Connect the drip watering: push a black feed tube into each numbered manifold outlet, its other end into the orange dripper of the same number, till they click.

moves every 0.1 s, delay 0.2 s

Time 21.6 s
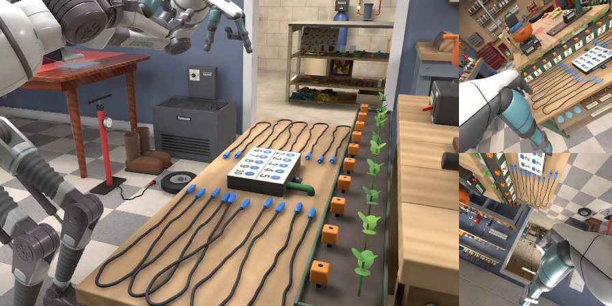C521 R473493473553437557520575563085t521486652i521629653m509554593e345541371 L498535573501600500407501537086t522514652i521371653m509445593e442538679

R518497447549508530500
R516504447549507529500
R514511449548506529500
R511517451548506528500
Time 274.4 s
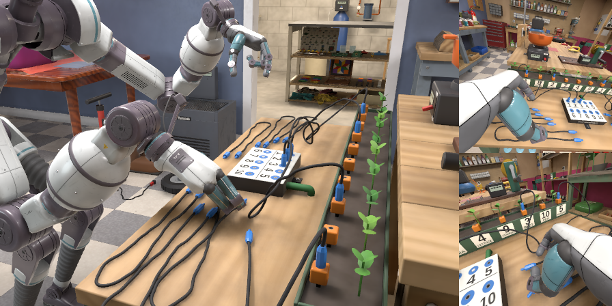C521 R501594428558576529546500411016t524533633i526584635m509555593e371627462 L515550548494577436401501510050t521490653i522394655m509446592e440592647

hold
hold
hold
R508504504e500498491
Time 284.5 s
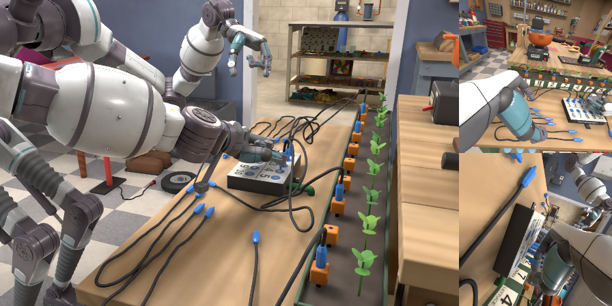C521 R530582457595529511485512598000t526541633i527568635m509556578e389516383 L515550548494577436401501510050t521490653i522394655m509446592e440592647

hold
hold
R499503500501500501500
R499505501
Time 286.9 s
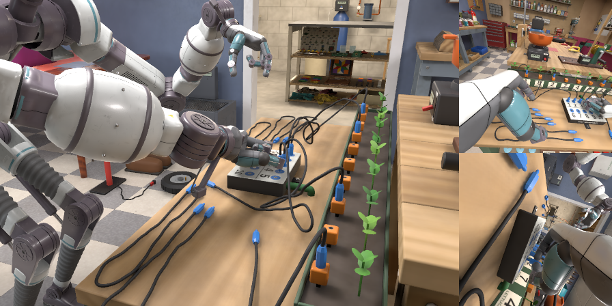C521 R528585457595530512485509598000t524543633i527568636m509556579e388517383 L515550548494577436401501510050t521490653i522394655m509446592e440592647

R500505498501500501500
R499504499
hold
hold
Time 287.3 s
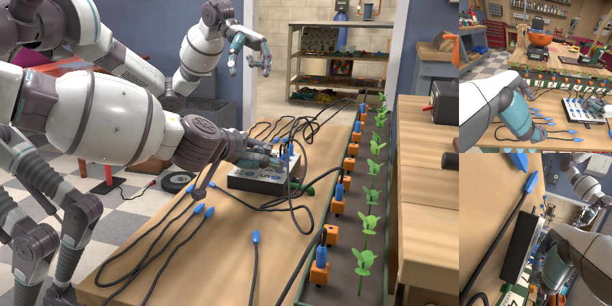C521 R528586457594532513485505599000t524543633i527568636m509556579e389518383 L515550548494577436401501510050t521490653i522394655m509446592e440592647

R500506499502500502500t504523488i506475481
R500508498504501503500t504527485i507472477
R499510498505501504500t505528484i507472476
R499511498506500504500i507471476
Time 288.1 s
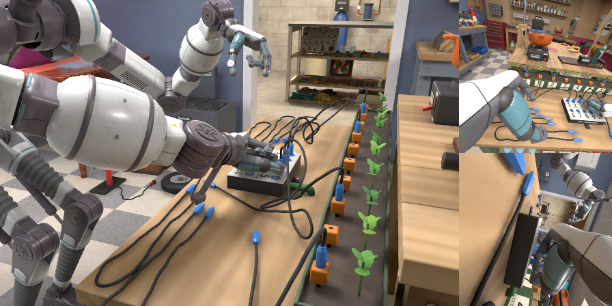C521 R529588457592536515486495599000t523543633i527568636m509556579e389519383 L514550548494577436401501510050t521490653i522394655m509446592e440592647

R500514499503501503500
hold
R500513500501500501500
hold
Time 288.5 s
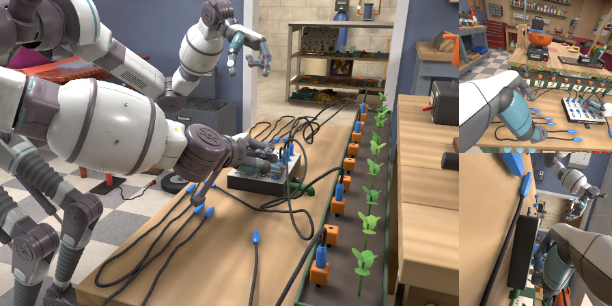C521 R528588456591539517486489598000t520544633i527569637m509556579e390520384 L514550548494577436401501510050t521490653i522394655m509446592e440592647

hold
hold
Le501508488
Le502518474
R500513500500500501500 Le503521466
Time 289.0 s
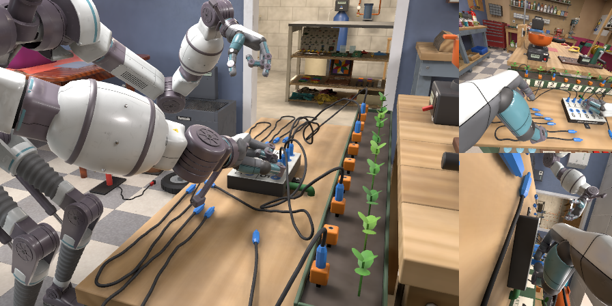C521 R528588456591538517486488598000t520544633i527569637m509556579e390520384 L514550548494577436401501510050t521490653i522394655m509446592e440592647

Le503520465
Le504518464
L502501499e504516464
Le503514463
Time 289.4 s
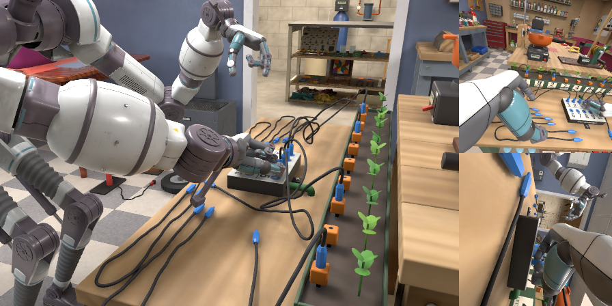C521 R528588456591539517486489598000t520544633i527569637m509556579e390520384 L514550548494576436401501510050t521490653i522394655m509446592e440601635

Le503512463
Le503511463
Le504509463
Le503507463
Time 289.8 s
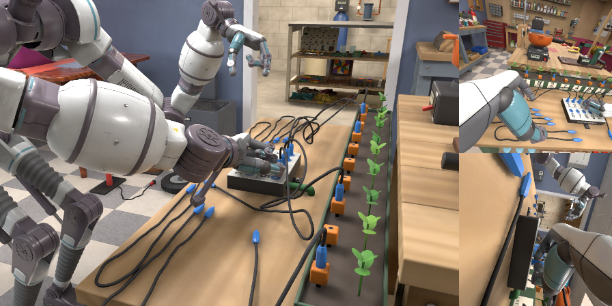C521 R528588456591539517486489598000t520544633i527569637m509556579e390520384 L514550548494576436401501510050t521490653i522394655m509446592e441607619

Le502505469
hold
hold
hold
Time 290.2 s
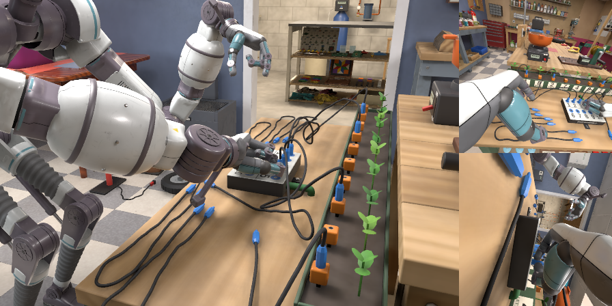C521 R528588456591539517486489598000t520544633i527569637m509556579e390520384 L514550548494576435401501511050t521490653i522394655m509446592e442611604

R500507500t505516492i504483489 L500495490t500498500i500501500e506495506
R501501499t500502499i500498499 L497491478500499500500t501495496i500505495e509490514
R501500499t500499500i500501500 L492498465500495500500t502491489i501508489e503492524
R501499498 L488509457500490500500t502489482i502509484e497495526
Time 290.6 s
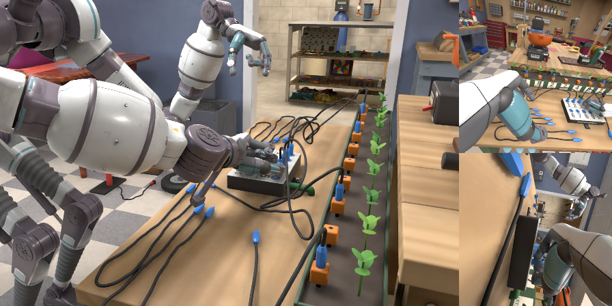C521 R528588456591539517486489598000t520544633i527569637m509556579e390520384 L514549547494576436401501510050t521490653i522394655m509446592e443610604

R499497498t500498500i500501500 L487517455500486500500t502492484i503508485e494503507
R497496498 L488518457500483500500t501493491i502508492e493510484
R492495497t500495500i500504500 L489517459499482500500t500492497i501509497
R487493496t502493500i499510498m500499506 L489515463500482499500t500497499i501504499
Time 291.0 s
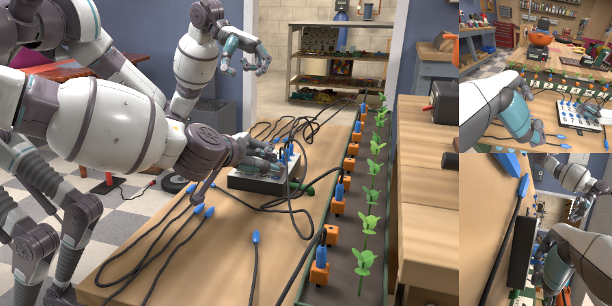C521 R528588456590539517486488598000t520543633i527571637m509556579e389519383 L510551530502577436400501497030t524477636i524407638m509446592e444608611

R480488494t503490500i499513497m500500507 L490515466500482499500t500496500i501504500
R475482491501500501500t503489502i499511498m500500507 L490513468500482500500t500503502i500501500
R472480487505504504500t502489503i499509500m500500507 L490513468500482500500t500499499i500507499m500500498
R473482483510508507500t501490504i499508500m500499506 L491513469501482500500t500499499i500501500m500500501e500502466
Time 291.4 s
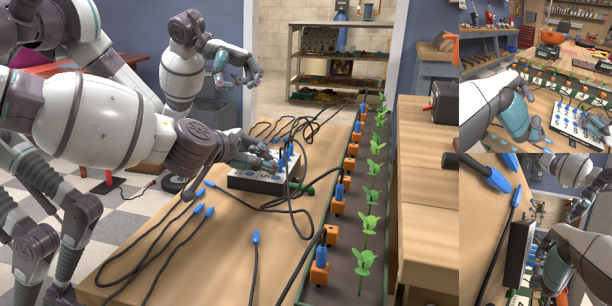C521 R523584454590539517486488598012t522535633i526580635m509555584e384516380 L507558514520577439404501471021t524471633i526414635m509446592e441612598

R477486482512509508500t497490509i498509505m500499504 L492513469501482500500i500501500m500500501e500500465
R481489482513509508500t496490513i497507509m500499502 L493512470501482500500t500494499i500503499m500500499e491505454
R483491483513510508500t499491514i497510515 L492512470500482500500t500499500i500499500m499500500e472513437
R484492483513510509500t501491509i498510514 L492513469500482500500t500499500m500500501e459515428
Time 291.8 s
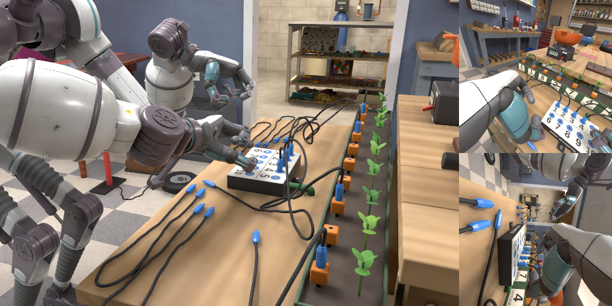C521 R511577448588545513498476597031t523522638i525592636m509555592e370513375 L503563501535576446416501446018t524470633i526418635m509446593e440614583

R485492484514510508500 L491513469501482500500e457510432
R486493485514511508500t501498501i500503503 L492513469501482500500e461503441
R487494486513510509500t501499501 L492514469501482500500e465498447
R487493486513510508500t501500500 L492514468501481500500e467495449
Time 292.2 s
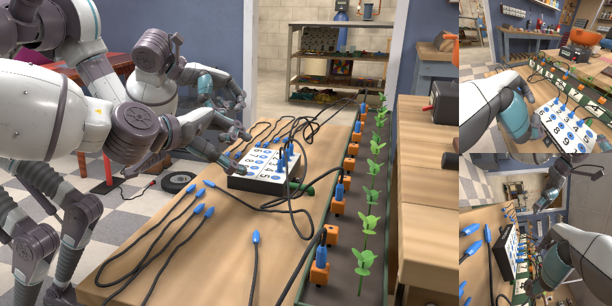C521 R504573440584553510516458589050t522510653i521606654m509554592e358514371 L500568489548576457433500426016t524468633i526417635m509446593e426619555

R487495486513510508500t499500500 L492515467501481500500e467492451
R487495486513510509500 L492515465501482499500e467488452
R489493487513510509500 L491515463501482499500e468484453
R489495488512510508500 L492515468500485499500e475485462
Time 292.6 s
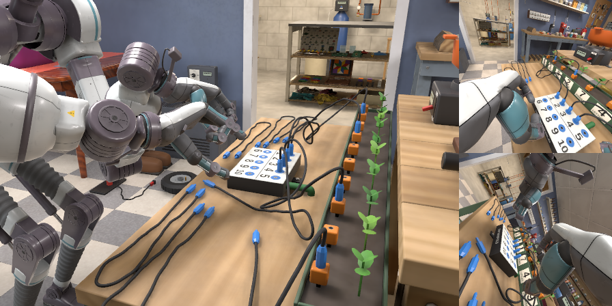C521 R498571434578562509535445576050t523510653i521607654m509554592e348516369 L497574476557577472455501411016t524467633i526417635m509446593e411617533

R493497493507506504500 L496509482500492499500e487491481
R497500498503502501500 L500504495500498500500
R501499501 L501500501
hold
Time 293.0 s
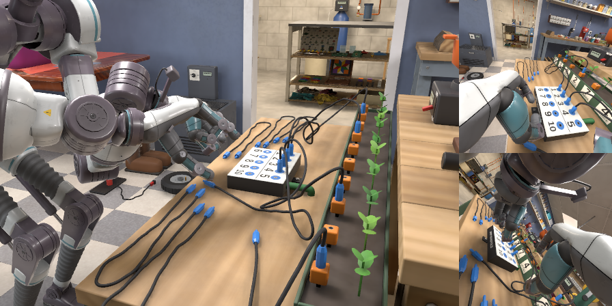C521 R493569429572569510551439561050t522510653i521607655m509554592e340518368 L494579464563576485475502403016t524468633i526417635m509446593e401611518

hold
hold
Re499505500
Re498509500
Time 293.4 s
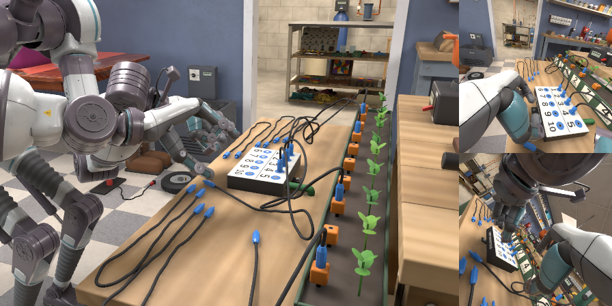C521 R493569430572569510551438560050t522510653i521607655m509554592e340518368 L494579464563576485474502403016t524468633i526417635m509446593e401611518

hold
Re498507500
hold
Re498507500
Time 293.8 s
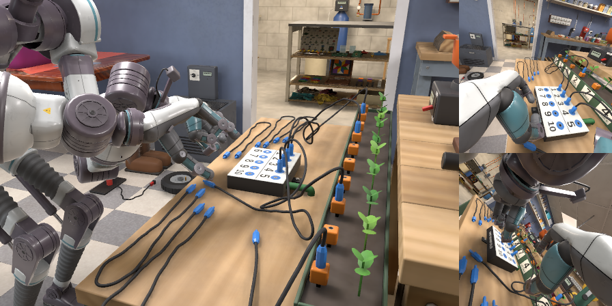C521 R494569430572569510551438560050t522510653i521607655m509554592e340521368 L494579464563576485474502403016t524468633i526417635m509446593e401611518

R500500500
Re498506500
Re498505500
Re498505500
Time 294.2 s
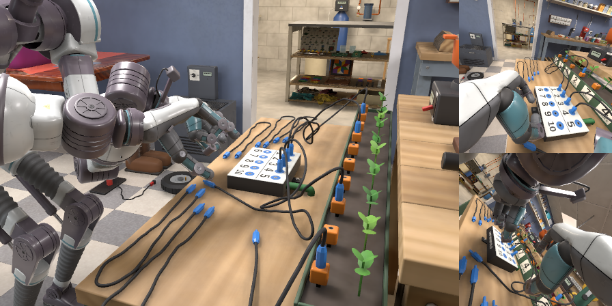C521 R493569430572569510551438560050t522510653i521607655m509554592e339523368 L494579464563576485474502403016t524468633i526417635m509446593e401611518

R500500500e498505500
Re498505500
Re498505500
R500500500e498504500
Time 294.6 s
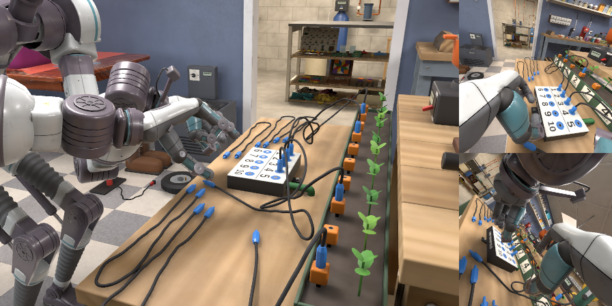C521 R493569430572569510550438560050t522510653i521607655m509554592e338525368 L494579464563576485474502403016t524468633i526417635m509446593e401611518

R500501500499500501500e498505500
R500500500
hold
R499499499e499507501
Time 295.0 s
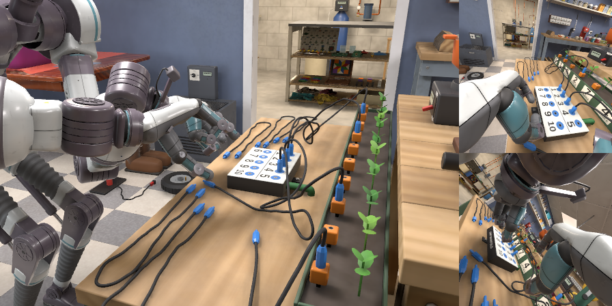C521 R493569430572569510551438560050t522510653i521607655m509554592e338527368 L494579464563576485474502403016t524468633i526417635m509446593e401611518

R495490493e491502500 L502500501500502500500e504502505
R490481485501501500500e484492498 L504500502500505500500e508504510
R483478476505504503500 L504500502500506500500e510506513
R477484468510507506500 L504500502500507500500e511506514
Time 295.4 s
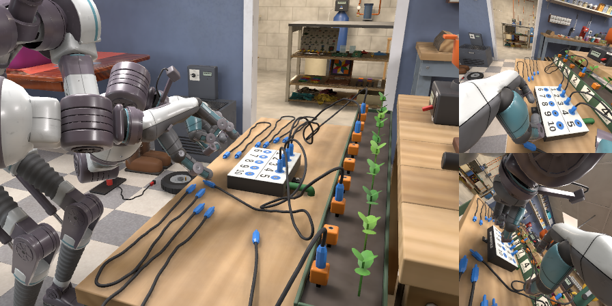C521 R493568429572569510551439560050t522510653i521607655m509554592e336529368 L494579464563576484473502404016t524468633i526417635m509446593e401611519

R476489466512509508500 L506500501500511500500e516507520
R479494470513510509500 L507500500500514500500e522508527
R483496475512510508500 L508501500499515500500e524507529
R485498478512510508500e481484502 L507502499499515501500e523505529
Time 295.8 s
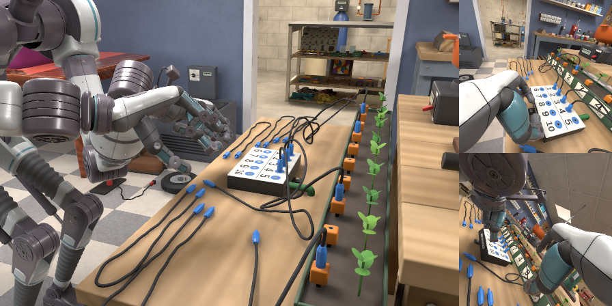C521 R484561416567573512560436548050t522510653i521607655m509554592e324521368 L496579464560576477462502408016t524468633i526417635m509446593e407614525

R487497481511509507500e485486502 L504501497500514501500e521503526
R489498483509507506500e488487502 L502500497500513500500e518502522
R491498485508506506500e491487502 L502500497499512500500e516502520
R492498486508506506500e492486502 L502500497499511500500e515501519
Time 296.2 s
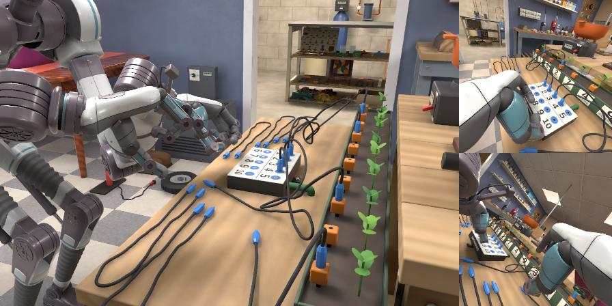C521 R477559407561578516573437527050t522510653i521607655m509554592e316514369 L499579463554576464443502418016t524468633i526417635m509446593e417616537

R492498488507506506500e492485502 L502501497500510501500e515499518
R491499488507507506500 L501501497500510501500e515499518
R491498487508507506500 L501500496499511500500e516499520
R490497484509507506500 L502501495499513500500e519497524
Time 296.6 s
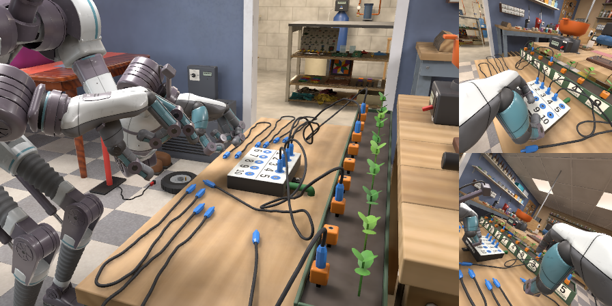C521 R473558402556580521580441512050t522510653i521607655m509554592e312509369 L499580461547577456431501428016t524468633i526417635m509446593e423616545

R493499487507505505500 L502501495500515500500e522495528
R497500494 L501500497500511501500e516496520
hold
hold
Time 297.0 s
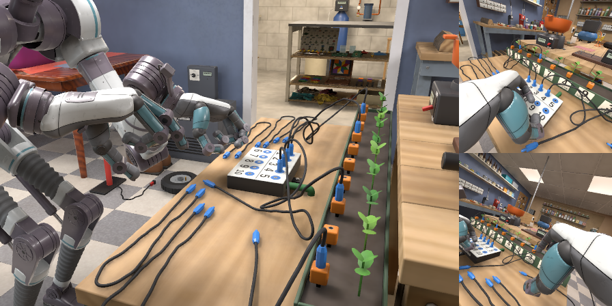C521 R468558396552582525585447498050t522510653i521607655m509554592e308505370 L499580459538576448419502442016t524468633i526417635m509446593e431615555

hold
hold
hold
R501500500
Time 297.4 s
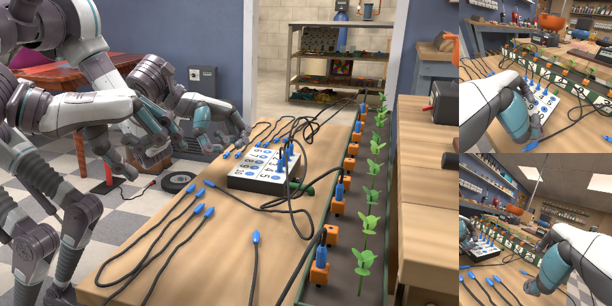C521 R468558396551582525585447498050t522510653i521607655m509554592e308505370 L499580459536577446416501445016t524468633i526417635m509446593e433615557

hold
R501499501501500499500
R501498501
R501498501
R502498502501500499500
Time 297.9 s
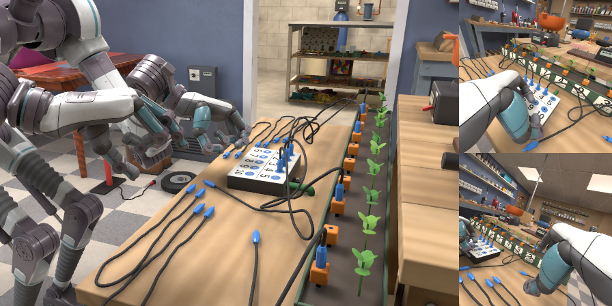C521 R469557396552581526585447497050t522510653i521607655m509554592e308505370 L499580459536577446416501445016t524468633i526417635m509446593e433615557

R503498502
R503498502501500499500
R503496502501499498500
R503496503
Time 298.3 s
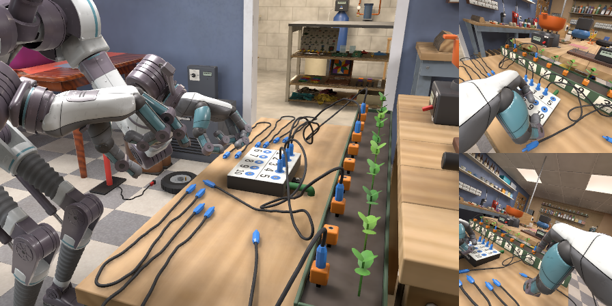C521 R470556397553581527584446497050t522510653i521607655m509554592e309505370 L499580459536577446416501445016t524468633i526417635m509446593e433615557

R503496502501500498500
R504494503501500498500
R504496503502500498500
R505495503502500498500
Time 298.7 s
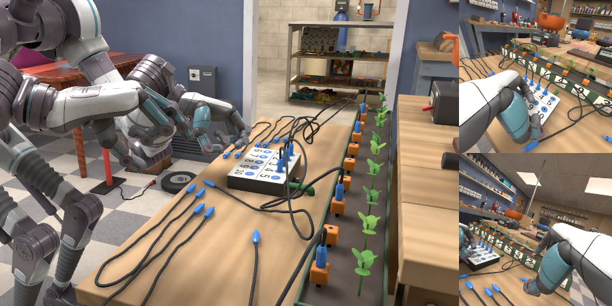C521 R471555398555579528583444497050t522510653i521607655m509554592e309507370 L499580458536577446416501445016t524468633i526417635m509446593e433615557

R504495502502500498500
R505493502502500497500
R505494502502500497500
R505494502502501497500
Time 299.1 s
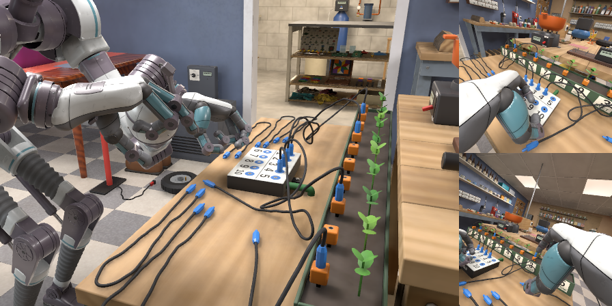C521 R473552399557576530581442495050t522510653i521607655m509554592e310508370 L500580459536577446416501445016t524468633i526417635m509446593e433615557

R505493502502501497500
R505493502502501497500
R505494501503501497500
R505493501503501497500
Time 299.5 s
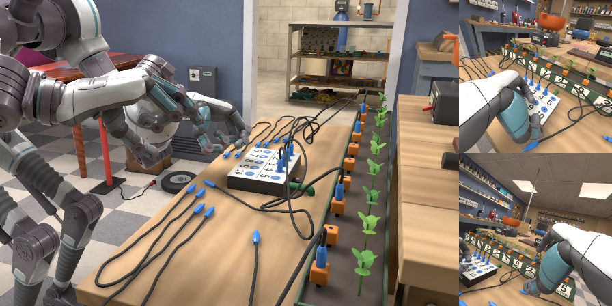C521 R476549400560573532578438493050t522510653i521607655m509554592e311510369 L499580459536577446416501445016t524468633i526417635m509446593e433615557

R505493500503501498500
R506492500502501497500
R506492499502501497500
R505494498503502497500
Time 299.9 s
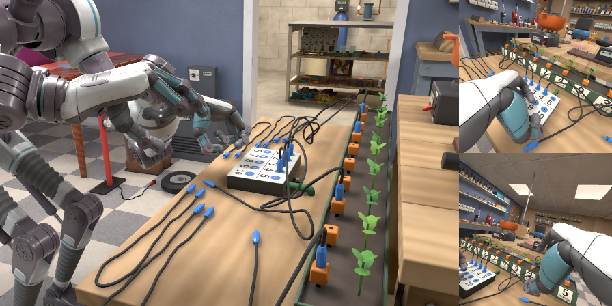C521 R478546400564569534576436489050t522510653i521607655m509554592e312512369 L499580458536577446416501445016t524468633i526417635m509446593e433615557

R505493498503502497500
R504493498503502497500
R504493497503503497500
R504494496503503497500
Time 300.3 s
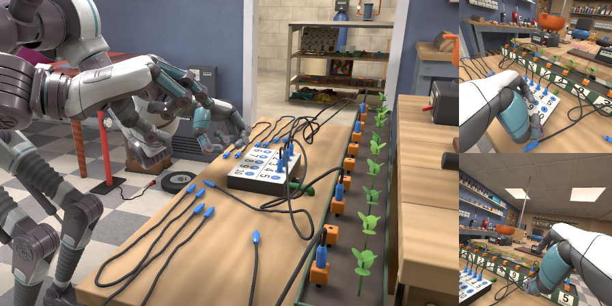C521 R481543399567565535573433485050t522510653i521607655m509554592e313515369 L499580458536577446416501445016t524468633i526417635m509446593e433615557

R504494496503503498500e501505500
R504495494503503498500e501509500 Le499501500
R504493493503503498500e499509500
R503495493503503498500e499509500
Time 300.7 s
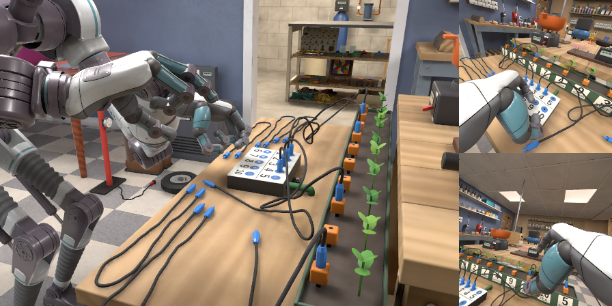C521 R482540398571561535570432479050t522510653i521607655m509554592e314517369 L499580459536577446416501445016t524468633i526417635m509446593e433615557

R503495493504504498500e499508500
R502496492504504499500e500511501
R502496491503504499500e500511501
R501498490503504499500e499510501
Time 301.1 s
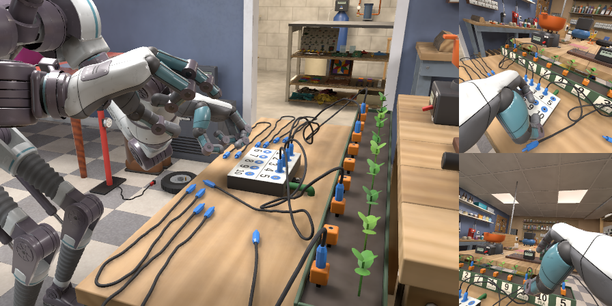C521 R484538394574558534567431472050t522510653i521607655m509554592e314521369 L499580459536577446416501445016t524468633i526417635m509446593e433615557

R500499489503504499500e499510501
R500498489503504500500e499509501
R500499489504504500500
R499499488503504500500
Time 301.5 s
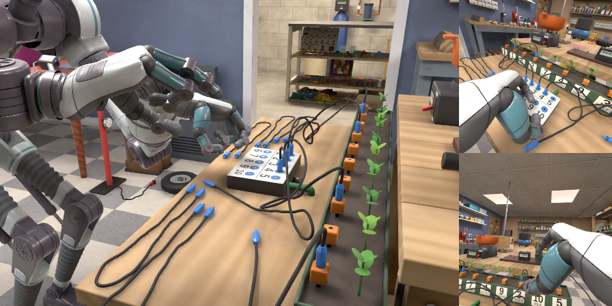C521 R484537390576556532564432465050t522510653i521607655m509554592e313525369 L499580459535577446416501445016t524468633i526417635m509446593e433614557

R499501488503504501500e498509501
R498501488503504501500
R498504489503504501500e496508501
R498502488503504501500e496508501
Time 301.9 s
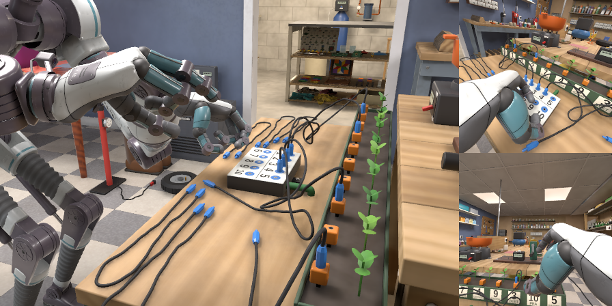C521 R484537385577555531563435458050t522510653i521607655m509554592e312528369 L499580459536577446416500445016t524468633i526417635m509446593e433614557

R497504489503504502500e497511502
R496504489502504502500e496510502
R496505489502503502500e496509502
R496507489503503502500e496510502
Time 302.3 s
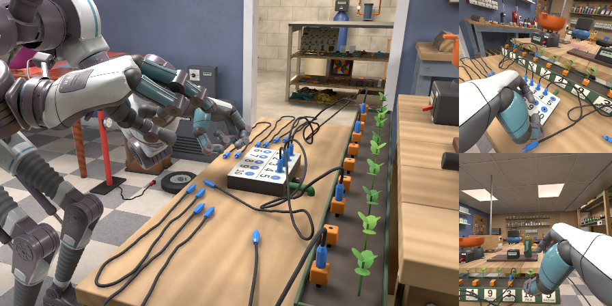C521 R483538380578556529562438451050t522510653i521607655m509554592e311531370 L500580458536577446416501445016t524468633i526417635m509446593e433615557

R495506489503503502500e495508502
R494507489502502503500e495508502
R493506489502502503500e495507502
R493507489503502503500e494507502
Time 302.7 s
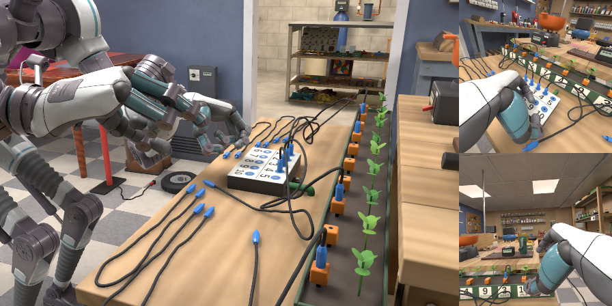C521 R481541375577557528562442447050t522510653i521607655m509554592e309535371 L500580459535577446416500445016t524468633i526417635m509446593e433614557

R492507490502502503500e495506502
R492507490502502503500e492508503
R491507491502501503500e493507503
R491507491502501503500e492507503
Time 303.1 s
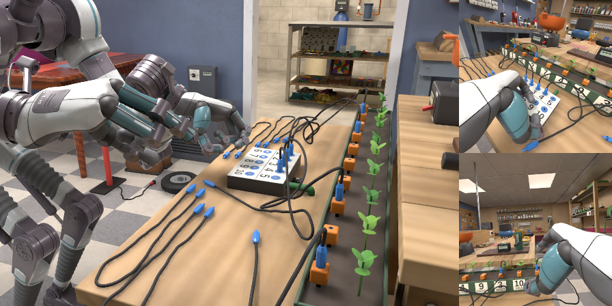C521 R477544371575560528563447443050t522510653i521607655m509554592e306538372 L500580458535577446416500445016t524468633i526417635m509446593e433615557

R491507492502501503500e493505502
R490506492503501503500e494504502
R490505493503500503500e492506503
R490505493502500502500e492505503
